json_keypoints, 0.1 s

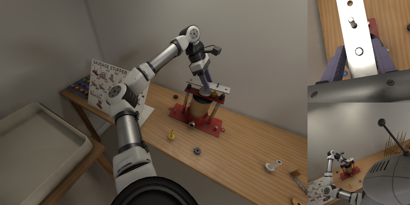R 731 -245 269, -29 -50 -81, -86 50 0, 44. Base. Camera 252 1 615, 71 1 -70, 1 -100 0
{"arm": {"points": [766.1, -184.6, 366.4, 759.0, -261.0, 268.7, 703.9, -228.9, 268.5]}, "base": [0.0, 0.0, 0.000]}

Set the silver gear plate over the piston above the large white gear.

{"arm": {"points": [766.2, -184.7, 358.0, 754.7, -258.6, 260.4, 708.2, -231.6, 260.2]}, "base": [0.0, -0.2, 0.000]}
